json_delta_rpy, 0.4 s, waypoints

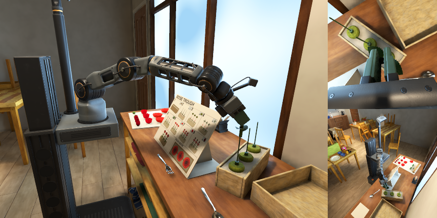R 565 -538 275, 63 -20 -75, -31 -95 0, 10. Base. Camera 94 -1040 500, 32 90 -28, 94 -33 0

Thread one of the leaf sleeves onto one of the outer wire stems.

{"arm": {"position": {"x": 0.0, "y": 0.6, "z": -44.2}, "grip": 0.00}}
